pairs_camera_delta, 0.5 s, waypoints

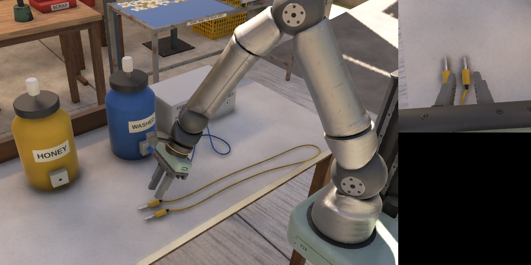R -114 152 1039, -45 85 28, -53 -51 68, 28. Base. Camera 786, 3 -81 -58

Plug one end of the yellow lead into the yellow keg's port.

position x=-2 y=+32 z=+24 rotation rx=+0.0 ry=+0.4 rz=+0.3 | base forward=+0 left=+0 turn_left=+0.0
